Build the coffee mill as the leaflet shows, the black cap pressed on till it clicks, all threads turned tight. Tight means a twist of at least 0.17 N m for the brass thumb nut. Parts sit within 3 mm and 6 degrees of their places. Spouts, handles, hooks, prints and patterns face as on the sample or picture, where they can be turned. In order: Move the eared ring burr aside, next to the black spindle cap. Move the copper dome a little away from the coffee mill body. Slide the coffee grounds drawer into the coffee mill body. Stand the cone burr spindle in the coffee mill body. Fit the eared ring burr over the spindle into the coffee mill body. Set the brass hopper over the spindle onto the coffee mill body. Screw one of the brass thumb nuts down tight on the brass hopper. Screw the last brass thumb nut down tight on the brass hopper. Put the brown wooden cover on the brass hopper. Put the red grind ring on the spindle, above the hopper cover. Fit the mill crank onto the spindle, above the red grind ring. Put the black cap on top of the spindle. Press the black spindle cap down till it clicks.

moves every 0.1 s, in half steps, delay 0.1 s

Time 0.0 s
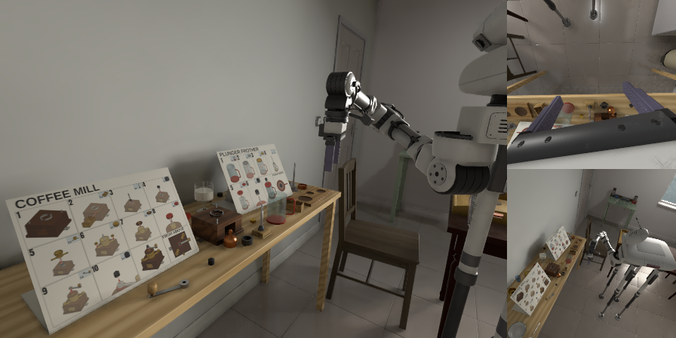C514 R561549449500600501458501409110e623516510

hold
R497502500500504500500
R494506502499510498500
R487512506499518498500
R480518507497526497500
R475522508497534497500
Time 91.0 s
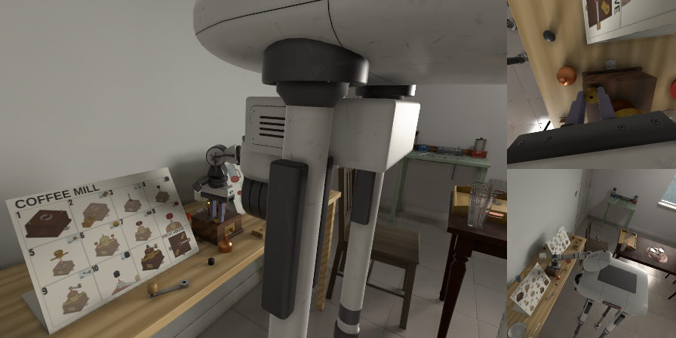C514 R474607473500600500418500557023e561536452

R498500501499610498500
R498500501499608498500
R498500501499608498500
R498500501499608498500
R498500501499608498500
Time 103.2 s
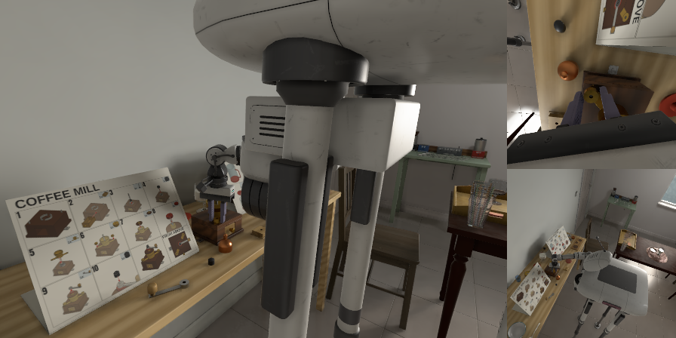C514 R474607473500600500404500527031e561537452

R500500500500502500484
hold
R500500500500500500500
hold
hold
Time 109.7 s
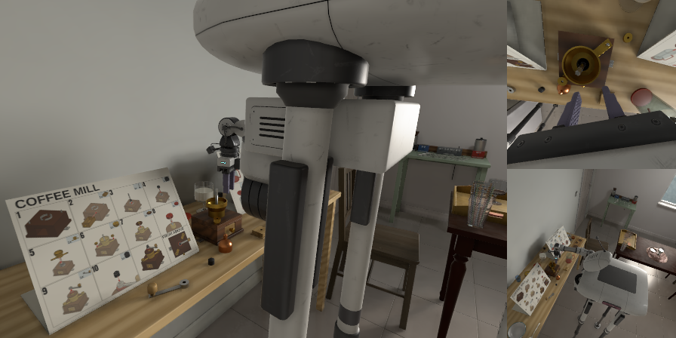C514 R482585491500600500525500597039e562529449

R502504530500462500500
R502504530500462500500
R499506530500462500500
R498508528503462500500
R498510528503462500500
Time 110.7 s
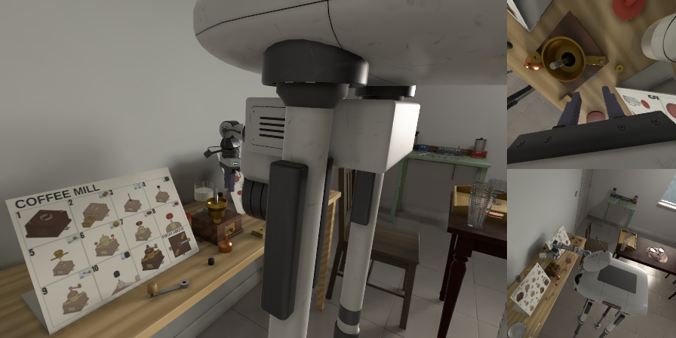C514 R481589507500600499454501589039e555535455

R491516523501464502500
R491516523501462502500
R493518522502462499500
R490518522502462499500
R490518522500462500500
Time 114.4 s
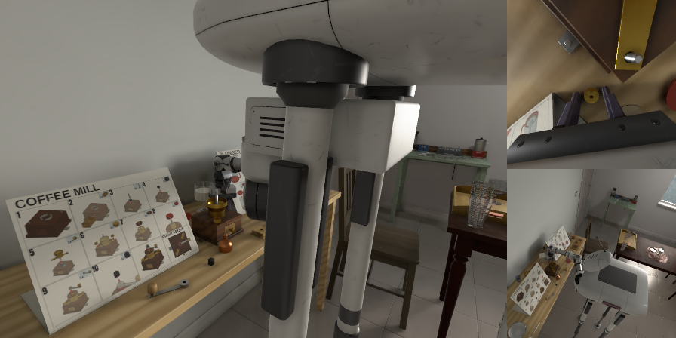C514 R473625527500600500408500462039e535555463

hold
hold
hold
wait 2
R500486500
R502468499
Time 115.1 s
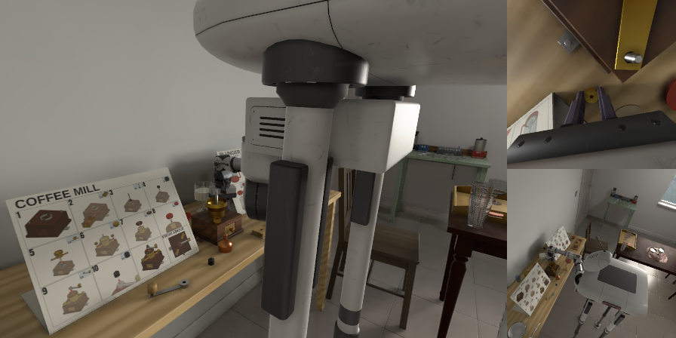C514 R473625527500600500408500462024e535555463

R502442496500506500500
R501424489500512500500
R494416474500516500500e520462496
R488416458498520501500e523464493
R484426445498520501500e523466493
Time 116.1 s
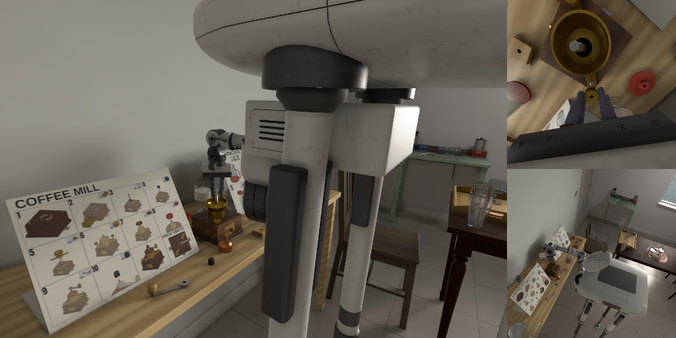C514 R469597510500600500401500484024e544541460

R499520498
hold
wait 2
R500502500
R502506499
R502508499
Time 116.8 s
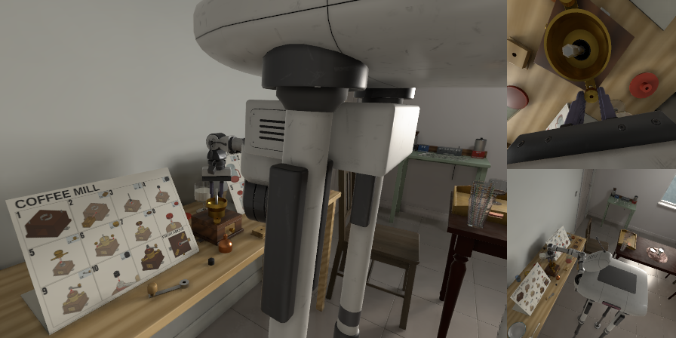C514 R468601509500600500401500485024e544543460

R502508499
R500510500
R500510500
R500510500
R500510500
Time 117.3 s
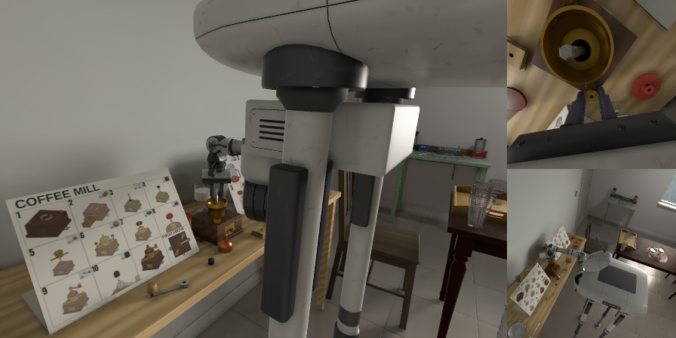C514 R468603509500600500401500485024e544544460

R500510500
R500510500
R500508500
hold
hold
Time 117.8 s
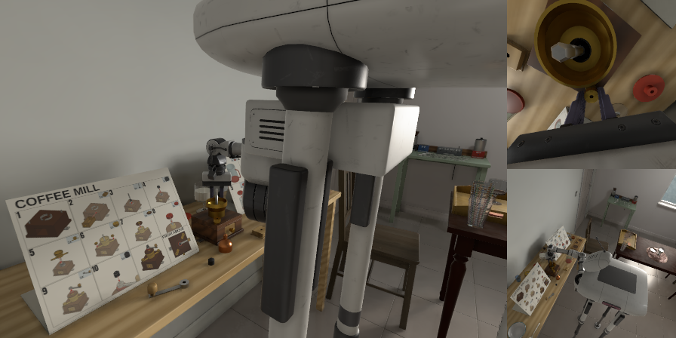C514 R469606509500600500401500485024e544545460

R500502500500542500505
R500502500500586500500
R500502500500604500500
R500502500500604500500
R500502500499602498500
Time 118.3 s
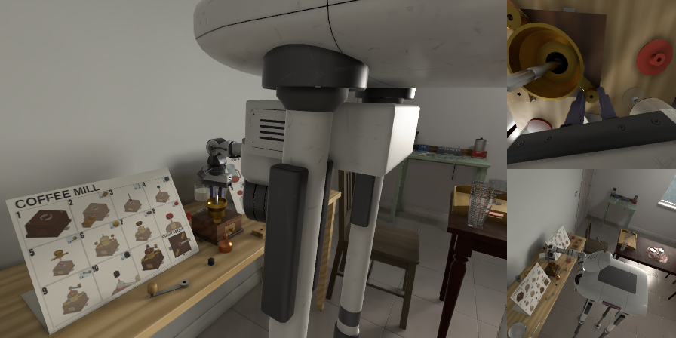C514 R469606509500600501410500544024e545545460

R500502500497604500500e500504500
R500502500497604500500
R500502500499604498500
R500502500499604498500
R500500500499602498500
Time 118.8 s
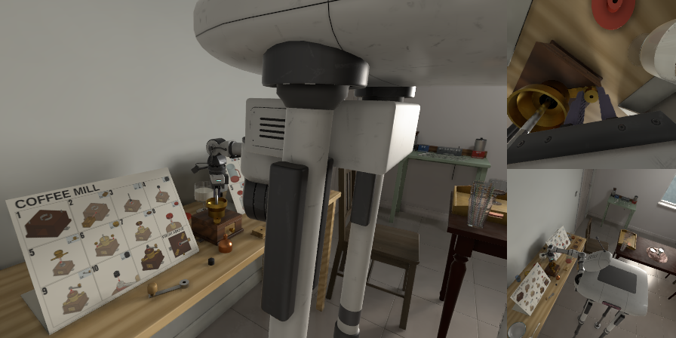C514 R469606509500600500486500599024e544544460

R500500500497602500500e500504500
R500500500497604500500
R500500500497604500500
R500500500498604501500
R500500500500604500500
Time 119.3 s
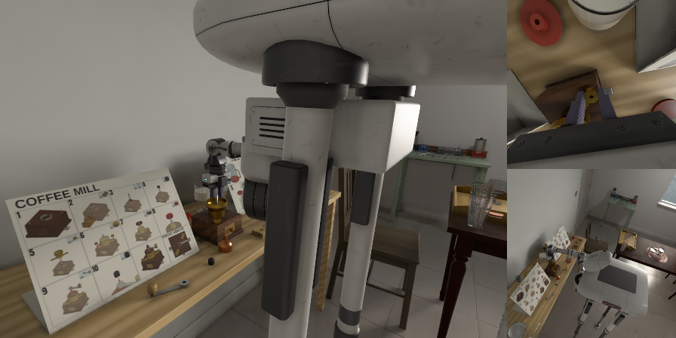C514 R469606509500600500573500568024e544544460

R500500500497604500500
R500500500497602500500e500506500
R500500500497602500500
R500500500499604498500
R500500500499604498500
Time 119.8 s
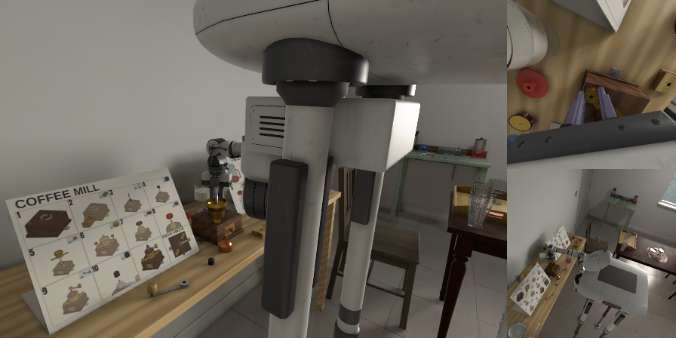C514 R469606509500600500598500478024e544544460

R500500500499602498500
R500500500499602498500
R500500500499604498500
R500500500499604498500
R500500500496604498500
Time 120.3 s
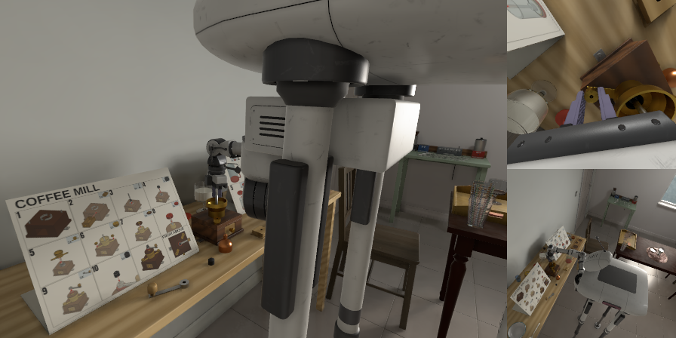C514 R469606509500600501528501404024e545542460

R500500500497596500510e500506500
R500500500500560500507
R500500500500522500500
hold
hold
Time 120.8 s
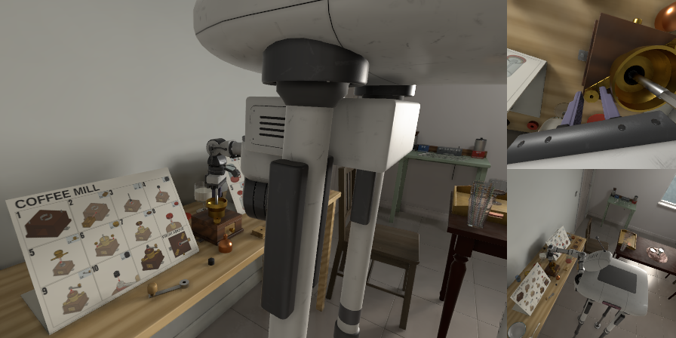C514 R469606509500600500482500402031e545543460

hold
R500500500500492500500
R500500500500456500500
R500500500500414500500
R499500498500394500500
R499500498501392502500
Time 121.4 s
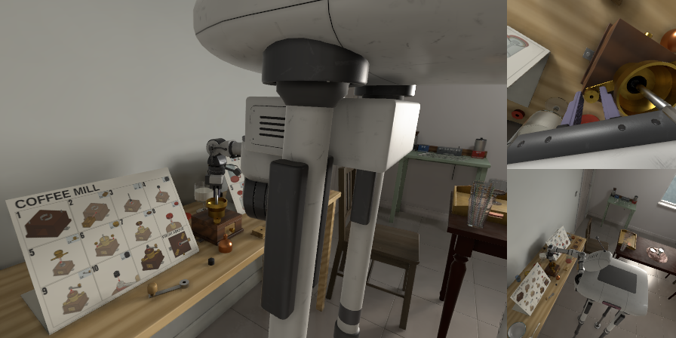C514 R469606509500600500515500401031e544543460

R500500500501392502500
R501500502501392502500
R500500500500392500500
R500500500502392499500
R500500500503390500500
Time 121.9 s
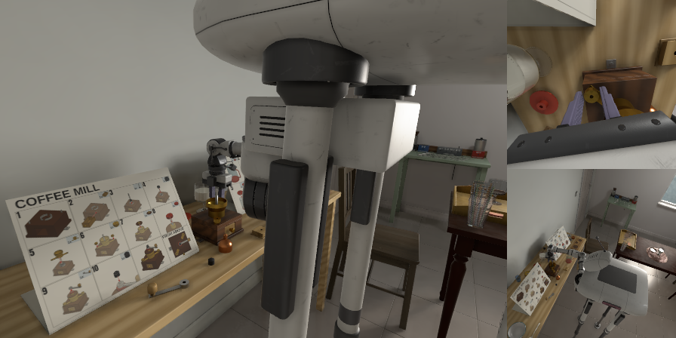C514 R469606509500600499592500460031e544543460

R502500499501390502500
R500500500501392502500
R500500500501392502500e498508501
R500500500500392500500
R500500500500392500500
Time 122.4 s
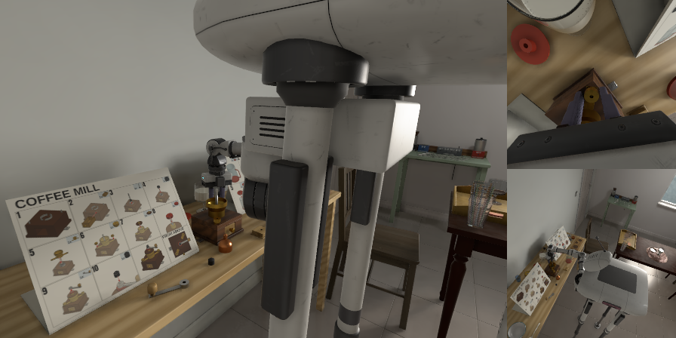C514 R469606509500600500582500557031e544544460

R500500500501392502500
R500500500501392502500
R500500500501392502500
R500500500503390500500
R500500500503390500500
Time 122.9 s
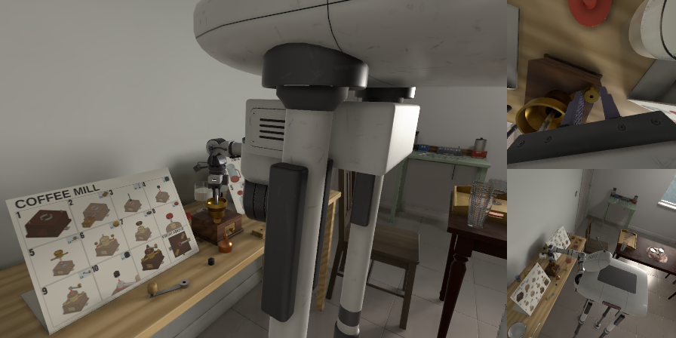C514 R469606509500600500495500600031e544545460

R500500500500392500500
R500500500500392500500
R500500500500392500500
R500500500501392502500
R500500500501392502500
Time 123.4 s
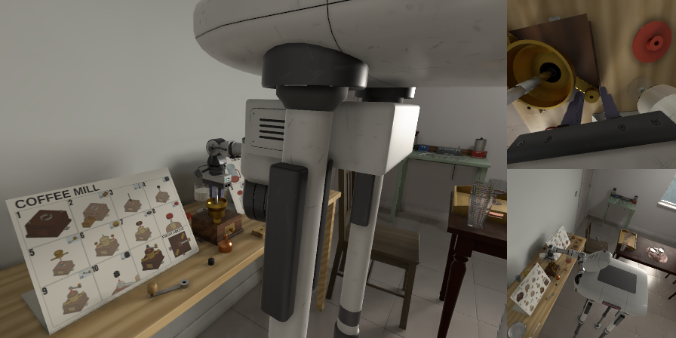C514 R469606509500600500412500548031e544545460

R500500500502392499500
R500500500502392499500
R500500500501390502500
R500500500501398502500
R500500500500436500500
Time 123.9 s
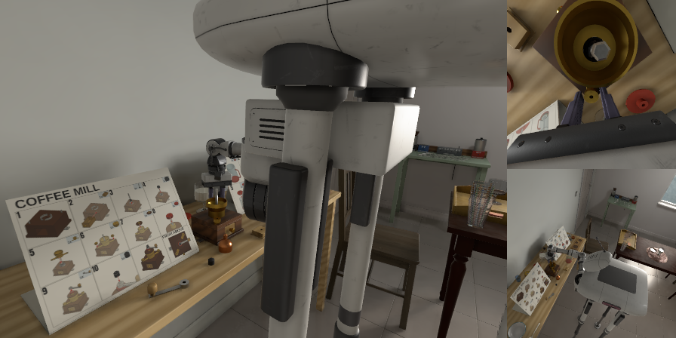C514 R469606509500600500413500450031e545545460

hold
hold
hold
R500500500500500500488
hold
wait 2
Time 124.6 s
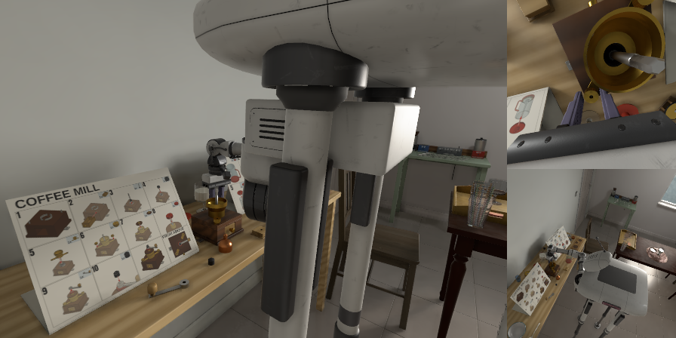C514 R469606509500600500431500428031e545545460

hold
hold
R500500500500524500500
R500500500500568500500e503506500
R500500500499598498500
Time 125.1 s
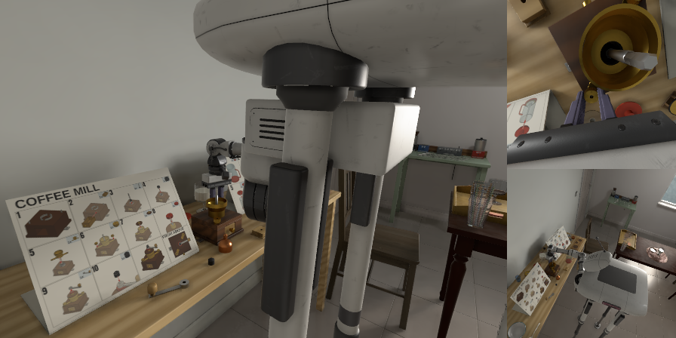C514 R469606509500600500421500438024e545545460

R500500500499606498500
R500500500500608500500
R500500500500610500500
R500500500499610498500
R500500500497608500500
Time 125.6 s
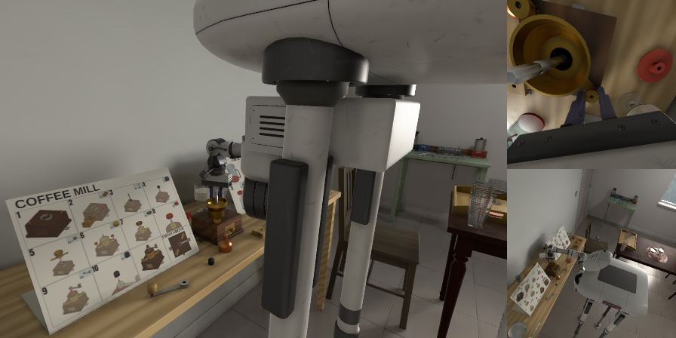C514 R469606509500600501406500533023e545545460

R500500500497608500500
R500500500499608498500e502502499
R500500500499608498500
R500500500499608498500
R500498500499610498500
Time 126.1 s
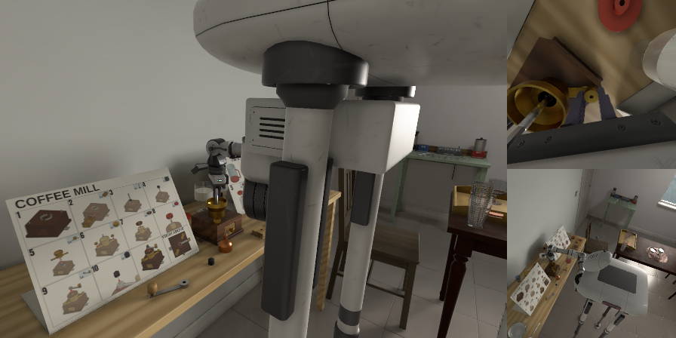C514 R469606509500600500478500598023e544545460

R500498500497610500500
R500498500498608501500
R500498500500608500500
R500498500499608498500e500508500
R500498500497608500500
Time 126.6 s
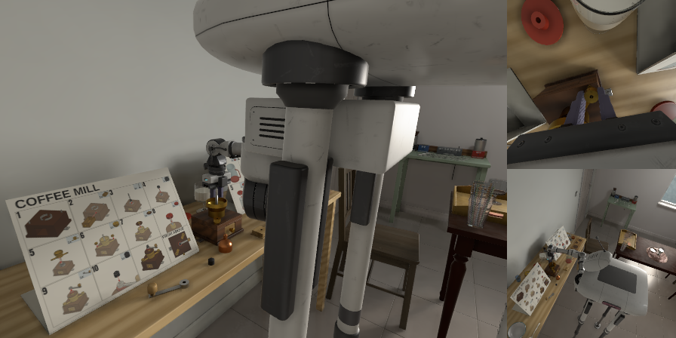C514 R469606509500600500578500562023e544544460

R500498500498610501500
R500498500500610500500
R500498500499608498500
R500498500499608498500
R500498500499608498500
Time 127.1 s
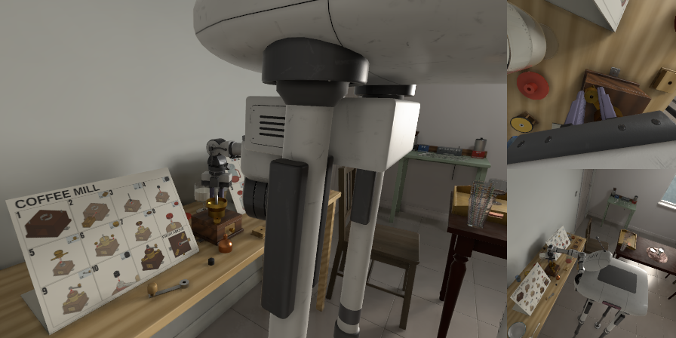C514 R469606509500600500597500475023e544544460

R500498500500608500500
R500498500499610498500
R500498500497610500500
R500498500498608501500
R500498500499608498500e502502499
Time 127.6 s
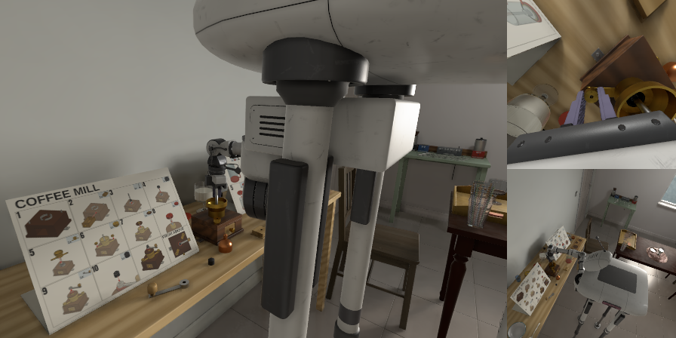C514 R469606509500600500530500405023e544543460

R500498500499584498510
R500498500500542500508
hold
hold
hold
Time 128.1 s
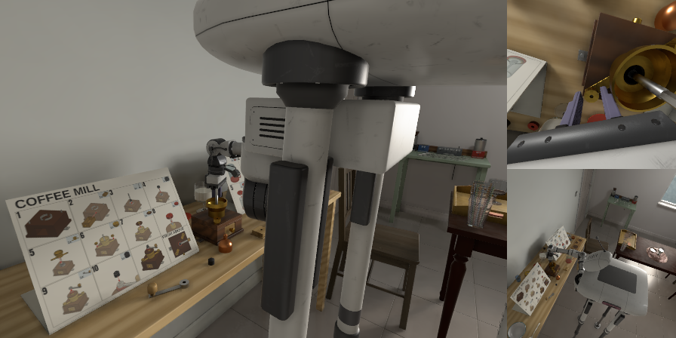C514 R469606509500600501481501402033e545543460

hold
R500500500500476500500
R500500500500432500500
R499500498500402500500
R499502498500392500500
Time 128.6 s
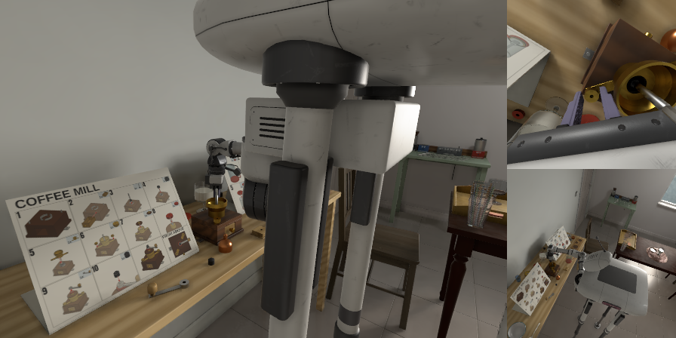C514 R469606509500600500514500401031e545543460

R500500500501392502500
R500500500501392502500
R500500500501392502500
R500500500502390499500
R500500500502390499500
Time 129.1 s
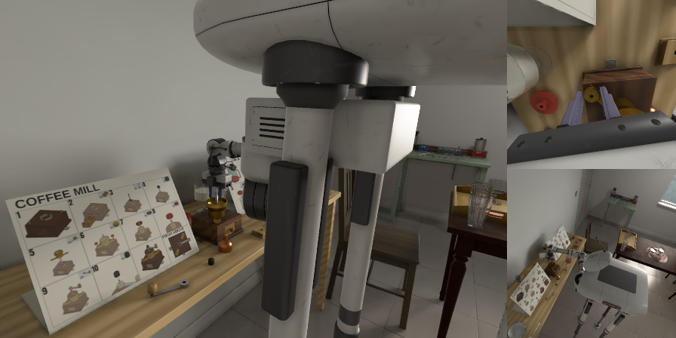C514 R469606509500600500592500460031e544543460

R500500500501392502500
R500500500501392502500
R502500499501392502500
R500500500500392500500e500510500
R500500500500392500500
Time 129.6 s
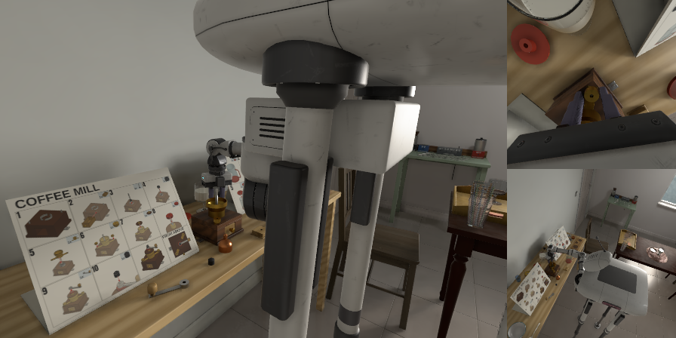C514 R469606509500600500582500557031e545544460

R500502500501392502500
R500500500501390502500
R500500500503390500500
R500500500503392500500
R500500500500392500500
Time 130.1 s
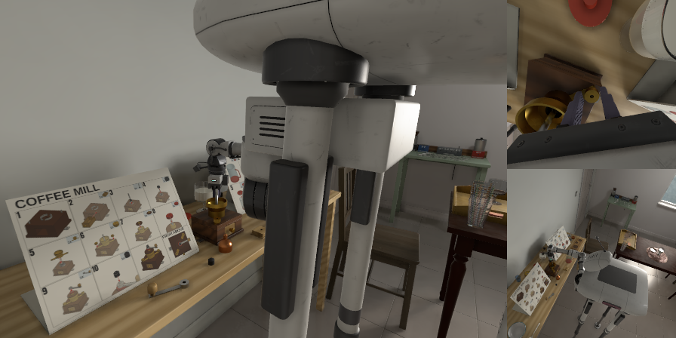C514 R468606509500600500494500600031e544545460

R501500502500392500500
R500500500501392502500
R500500500501392502500
R500500500500392500500
R500500500502392499500
